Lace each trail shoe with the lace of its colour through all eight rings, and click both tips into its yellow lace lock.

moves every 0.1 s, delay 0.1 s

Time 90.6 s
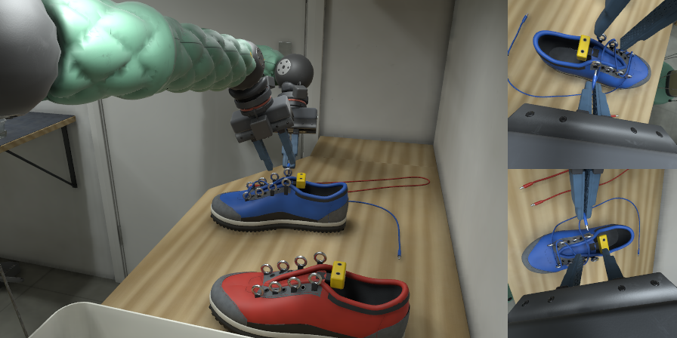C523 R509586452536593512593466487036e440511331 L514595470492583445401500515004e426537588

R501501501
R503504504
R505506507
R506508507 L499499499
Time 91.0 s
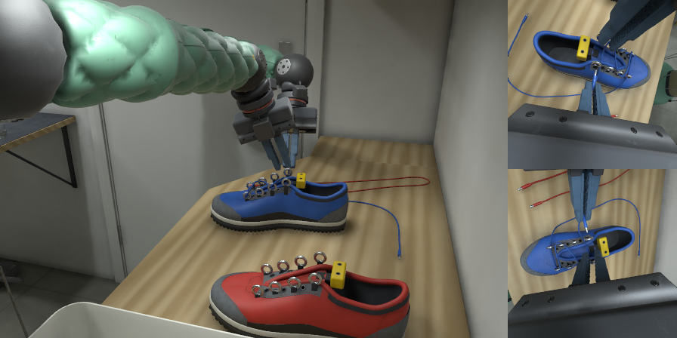C523 R510588454536593512593466487010e441512332 L514595470492583445401500515004e426537588

R505509505e506510515 L499499497
R503509503 L499499495501500499500
R502508501 L498499494
R500506500 L498499493501500500500
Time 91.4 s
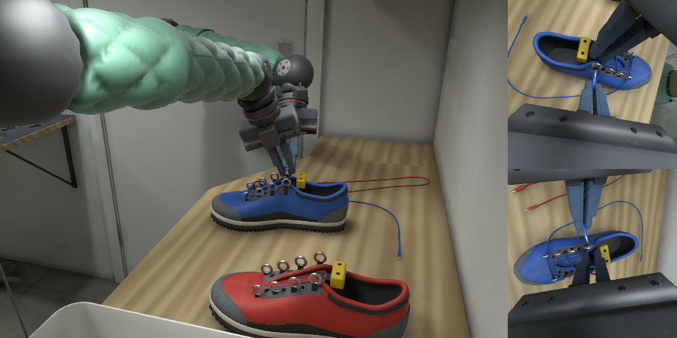C523 R512592456536593512593466487010e442514336 L514595469492583445401501515004e427537587

R498503501 L498498492
R498501501 L498498492
L497498491
L497498490
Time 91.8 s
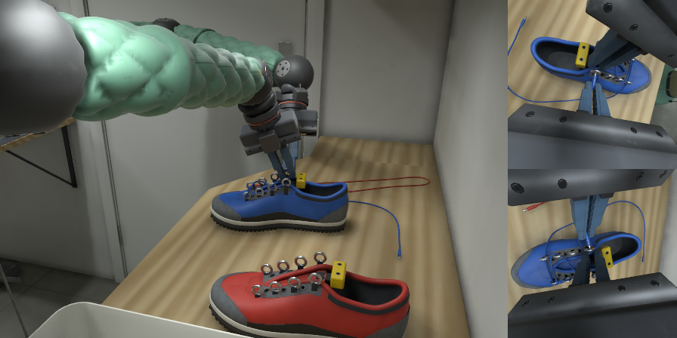C523 R512594457536593512593466487010e443516336 L513596466492584446401500515004e428536586

R498498499 L498498491
L498498493
hold
hold
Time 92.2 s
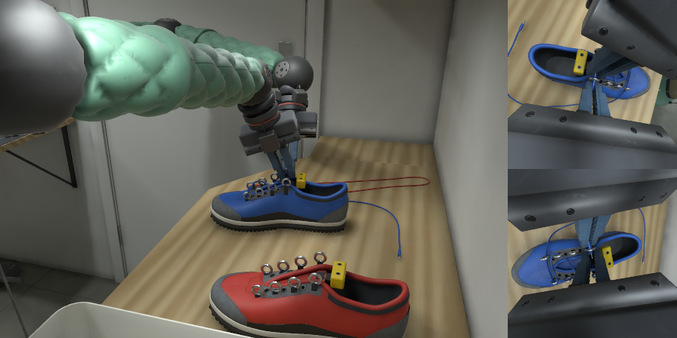C523 R512594457536593512593466487010e443516336 L513595463492584446401500515004e430536584

R499498500500500500490
L499498499
hold
hold
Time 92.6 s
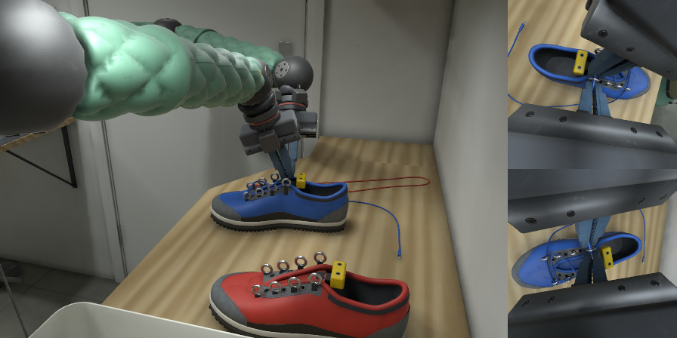C523 R512594457536593512593466487004e443516336 L513595463492584446401500515004e430536584

L499498499500500500510
hold
hold
hold
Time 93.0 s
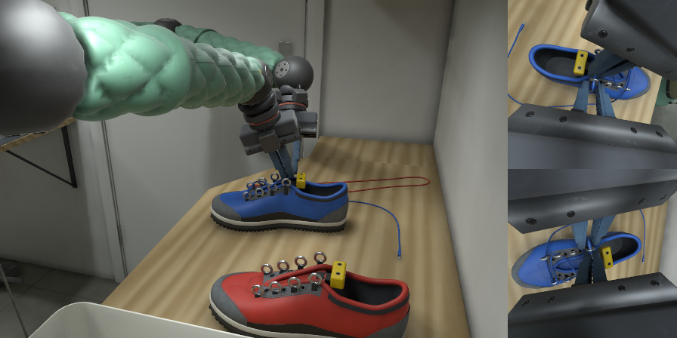C523 R512594457536593512593466487004e443516336 L513595463492584446401500515014e430536584

hold
R498498498499500500500 L498497502
R498498496498501500500 L498495505500500500522
R498497494495502500500 L498492509
R497496492493502501500 L498491512
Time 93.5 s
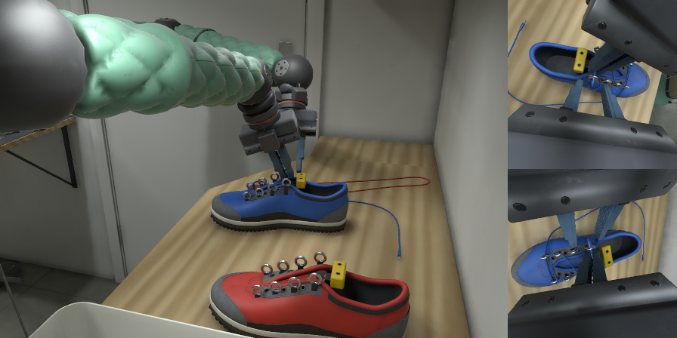C523 R512594456536593510593466487004e443515337 L513594465492584446401500515036e429536585

R497496492492503501500 L498490514
R497496493493503501500 L497490513
R498496495495502500500 L498492509
R499497497497501500500 L499494506
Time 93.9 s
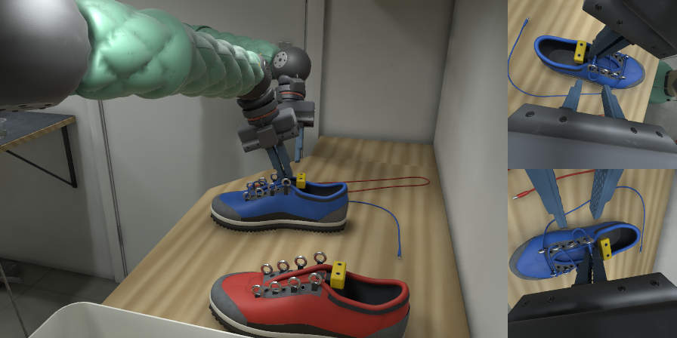C523 R511593453534594498593466487004e443511340 L512591471492583446401500515036e426536588

hold
hold
L498498499
hold
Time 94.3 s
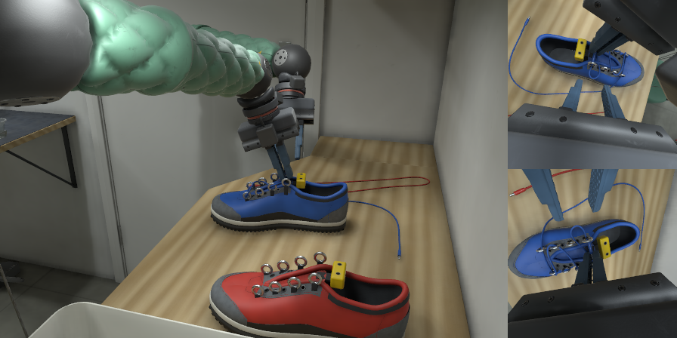C523 R511593453534594496593466487004e443510341 L512590472492584446401500515036e425536589

hold
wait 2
R498498499502500500500
R498496498503499500500
R499494497504498499500
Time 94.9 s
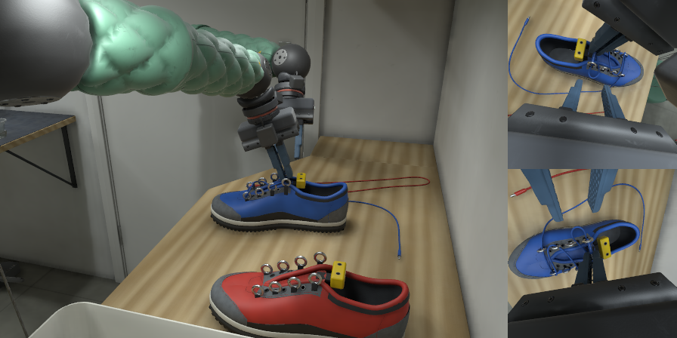C523 R511593453534594497593466487004e443511341 L512590472492584446401500515036e425536589

R498492496505498499500e499505491
R498491496504499500500
R498492495
R498493493497501500500
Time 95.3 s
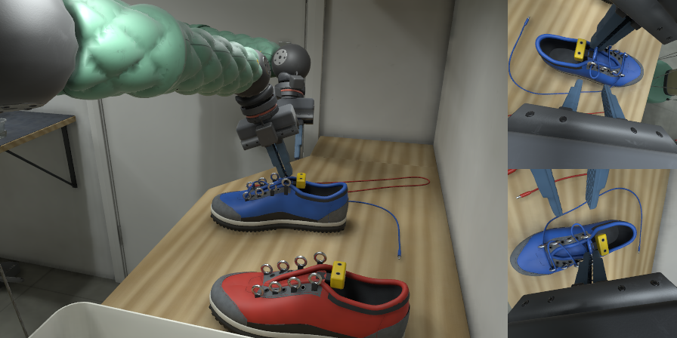C523 R511590451535594504593466487004e442510336 L512590472492584446401500515036e425536589

R497494491494502500500
R497495493494502501500
R498496495496502501500
R498497497498501500500
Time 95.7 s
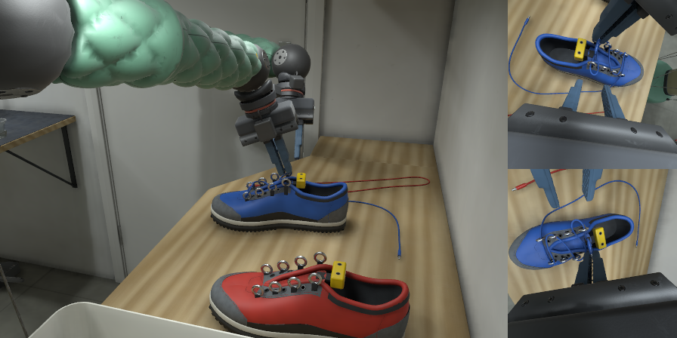C523 R510589449534594497593466487004e441507337 L512590472492584446401500515036e425536589

hold
R499499499
hold
hold
hold
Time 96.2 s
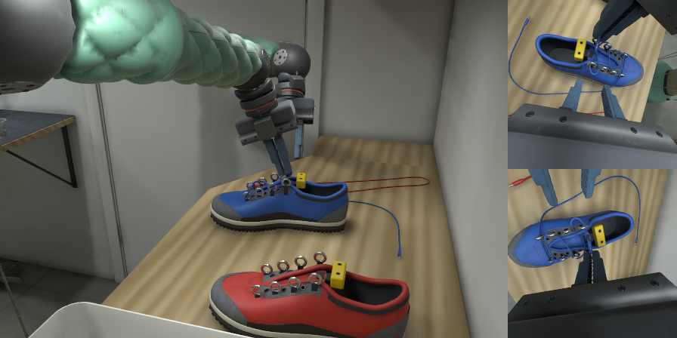C523 R510588448534594495593466487004e441507338 L512590472492584446401500515036e425536589

R498496500504500500500 L499495499499501499478
R497494500509499501500 L500490499498502498500
R497493501516498502500 L502485496497502496500e502499498
R499494502521497502500e497529470 L504482493496503495500e505499497
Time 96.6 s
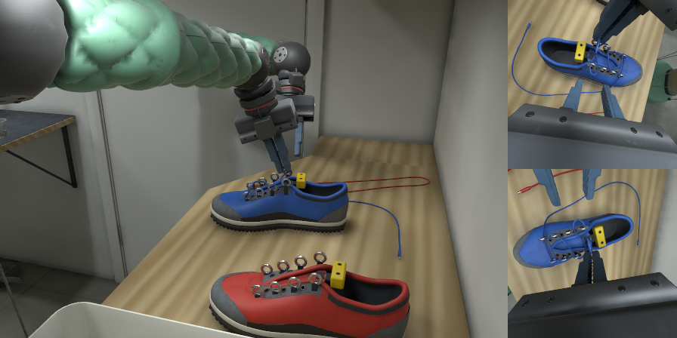C523 R510587449533594504593468484004e441509334 L512588472492582444401502517024e425536589

R502497505523497501500 L506481491495504495500e508502493
R505499508525497502500 L508482490494505495500
R507503509525496502500 L507487490495504496500
R509503508525497501500 L505490489496503497500
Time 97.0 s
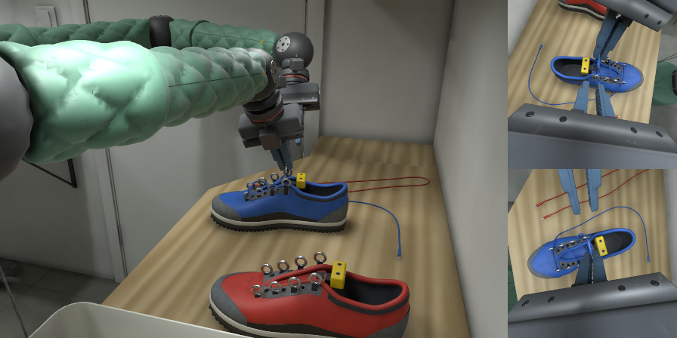C523 R512587451530588538595477479004e438521320 L516581468495578438403511522014e425535589

R509502507524498500500 L502494488497502497500
R507500506522498500500e495548488 L499500488
R504499504515498500500 L498502490
R502499501508499500500 L498501494
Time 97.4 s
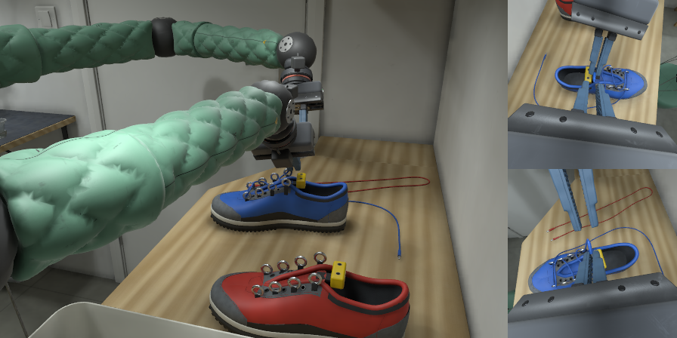C523 R515588454527571565596485476004e435541311 L517580463496576436404515524014e427536587

R500498501504500500500 L499500497
L499499499
hold
R498499499
hold
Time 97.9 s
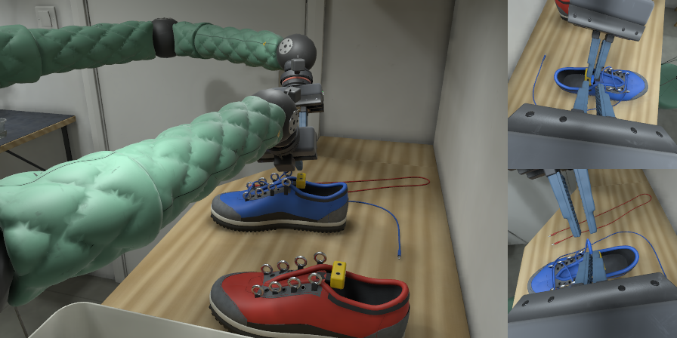C523 R516588455527567569596486476004e434546309 L517580462496576435404515524014e428536586

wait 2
L499500497
L498502495
L498505492
L498507490499501501500
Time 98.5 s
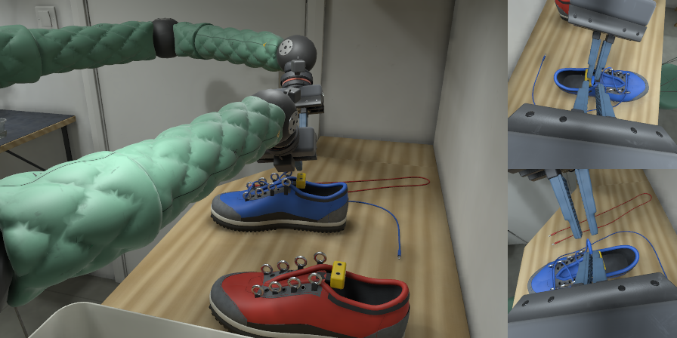C523 R516588455527567569596486476004e434546309 L517581461496576436404515524014e428536586

L498507490
L498505492
L498502495
L498500498500500500486
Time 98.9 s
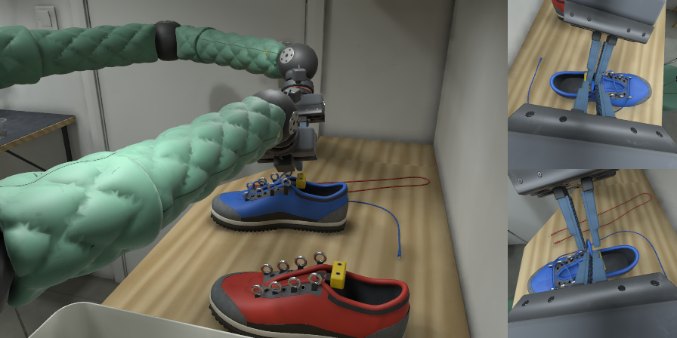C523 R516588455527567569596486476004e434546309 L516585458494576435404514525014e430538584

hold
hold
L499498499
R499498499500500499510
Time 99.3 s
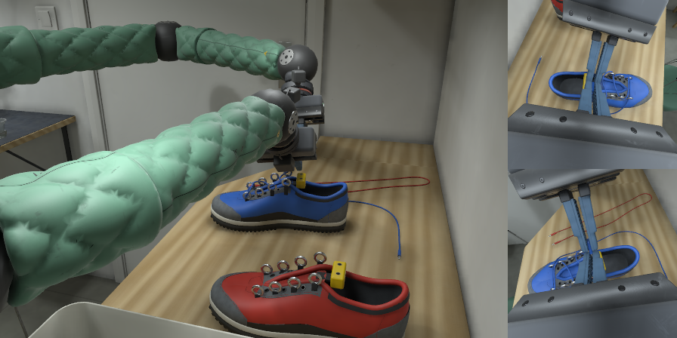C523 R516588455527567569596486476004e434546309 L516585457494576435404514525004e430538584

hold
hold
hold
R499499498500500501540
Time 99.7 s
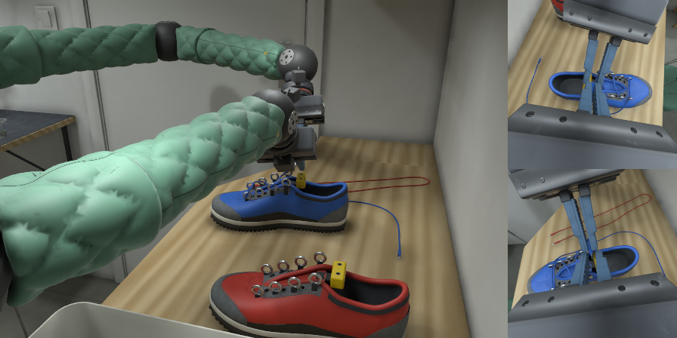C523 R516588455528567569596485476014e434546309 L516585457494576435404514525004e430538584

R498499490499499502540
R497498480497498503525
R496495467495497505500 L499498499501500499500
R496492456493497507500e493494486 L499499499504499499500
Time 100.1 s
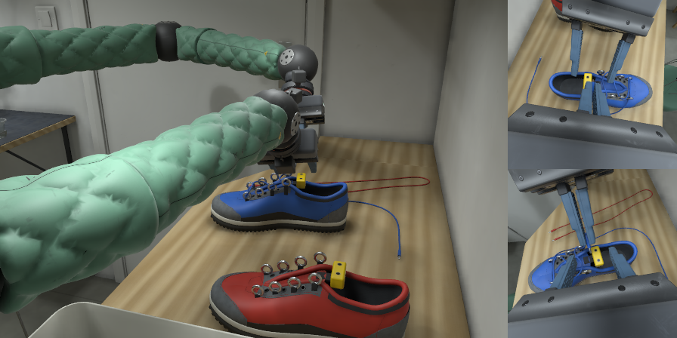C523 R516588451525569568597488478060e433546307 L516585457494576435404514525004e430538584

R497490450492496507500e493490486 L500500498510498499500
R498490451491496507500e492492486 L501500498516497499500
R498492460493497506500e496496493 L501500497521496498500e521475475
R499494471495498505500e499498498 L502500498525496498500
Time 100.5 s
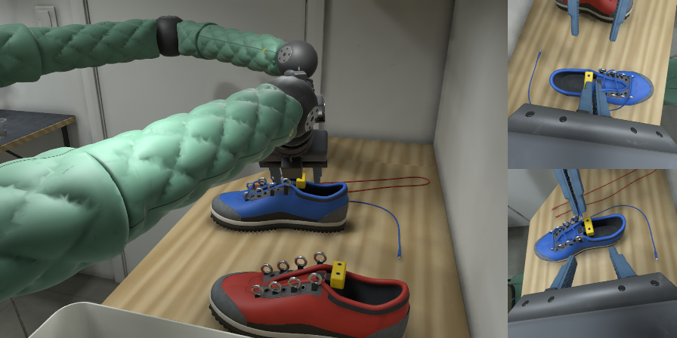C523 R514585431513579560599496484060e428541298 L517586457497584446404512524004e433533581

R499496484497498503500e501500502 L502499498526496498500e517482478
R499498494 L501499499526495498500e526476462
L501500499526495499500
L502496498526495499500
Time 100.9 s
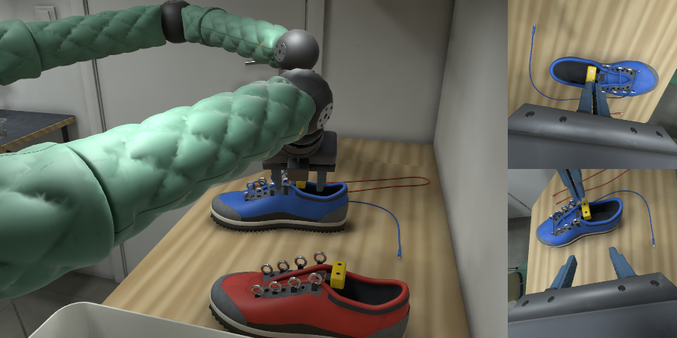C523 R514584423508582557599500486060e427539295 L518587457502598479402507521004e441522569

L500498499525496500500
L501497499523496500500
L500497499517497499500e517487464
L499499499510498499500
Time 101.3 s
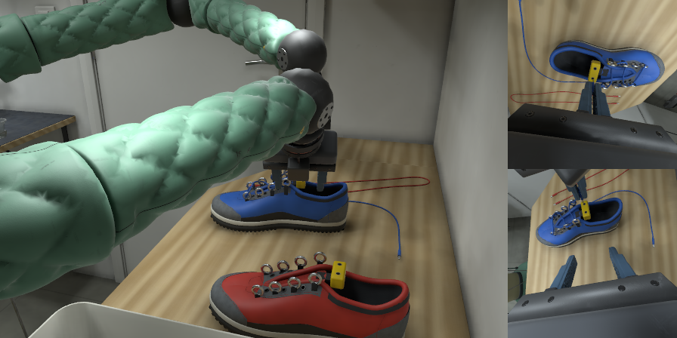C523 R514584423508582557599500486060e427539296 L519586456504599516401501516004e449510553

L499498500505499500500
hold
hold
hold
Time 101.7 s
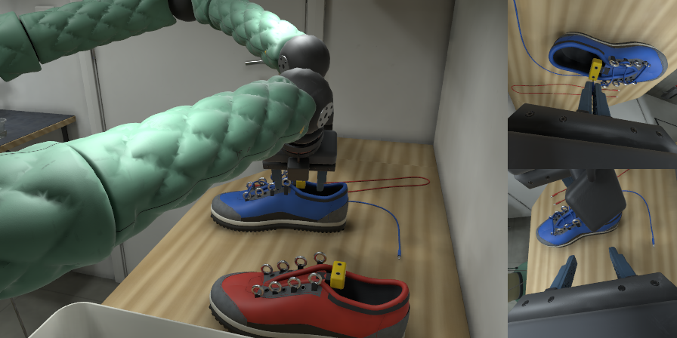C523 R514584423508582557599500486060e427539296 L519586456504596526401500514004e451507548

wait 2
L499500498
L499501498501500501500
L499502498501500502500
L499503498501500502500
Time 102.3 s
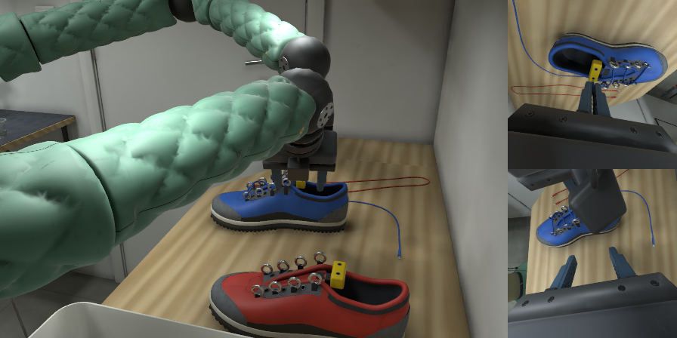C523 R514584423508582557599500486060e427539296 L519587456503596527401499514004e452508547

L499504499
L499504500
L499506500
L499508500500500501500
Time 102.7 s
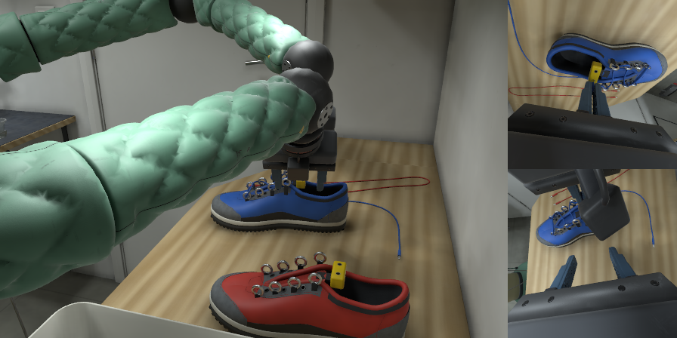C523 R514584423508582557599500486060e427539296 L519588456501596528401497514004e452508546

L499507500
L499508501
L499509501
L499509501
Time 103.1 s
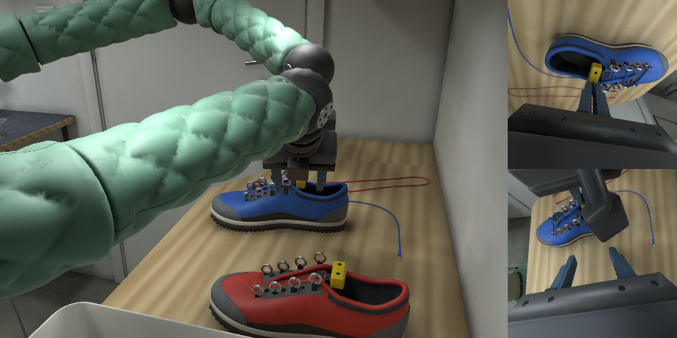C523 R514584423508582557599500486060e427539296 L519590456501596528401497514004e453509545

L499508501
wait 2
L499505501
L499503500
L499501500
